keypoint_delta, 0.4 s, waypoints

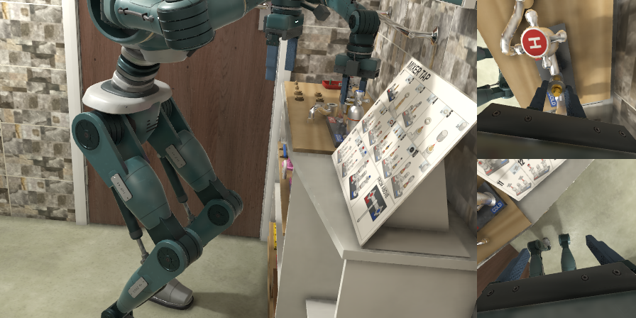R 110 235 1094, 0 100 0, -42 0 -91, 110. L 333 354 1309, 0 100 -1, 87 -1 -50, 33. Base. Camera 1204, 3 38 92, 100 -7 0

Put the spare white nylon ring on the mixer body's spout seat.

L500511500491500505510500494 B500500500
